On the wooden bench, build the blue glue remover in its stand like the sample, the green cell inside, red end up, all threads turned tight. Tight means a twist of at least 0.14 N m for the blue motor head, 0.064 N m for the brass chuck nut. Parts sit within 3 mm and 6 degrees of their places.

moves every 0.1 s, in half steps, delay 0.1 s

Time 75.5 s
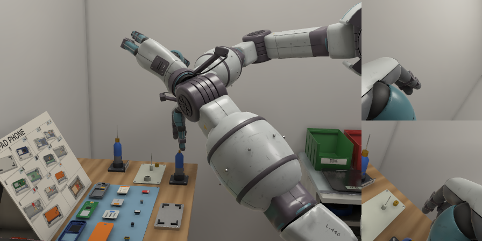C515 R498614612500600501484499599073t522497654i526624655m507555608e575536670 L483526518499500600591542501119t521514652i530370654m506370654e576604401

hold
hold
hold
hold
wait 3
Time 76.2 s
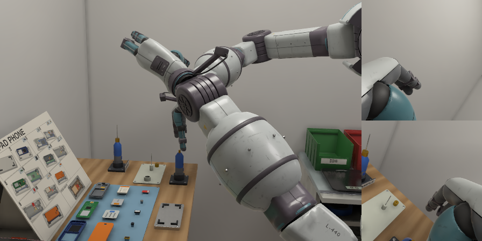C515 R498614612500600501484499599085t521486652i522630653m508554593e575536670 L483526518499500600591542501119t521514652i530370654m506370654e576604401

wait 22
R486496511498468501500t500509502i500490502
R474492522498436501500t500512502i500487502
R471488528498426501500t500514501i500485501e560466542
R471492528498426501500t500513500i500488500e565468542
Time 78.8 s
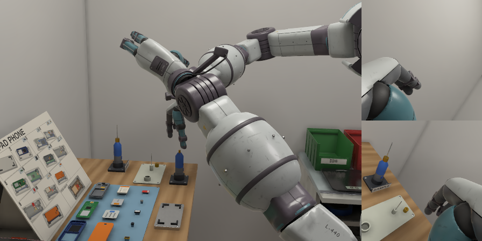C515 R494613615501600500456500590071t521495653i522619655m508554593e579534674 L483526518499500600591543501119t521514652i530370654m506370654e576604401

R466492529498424501500t500510500i500490500e569476541
R463498531498424501500t500510500i500490498e566482536
R454502539498424504500t500509498i500489492e560484531
R446506546496424505500t501510491i502489487
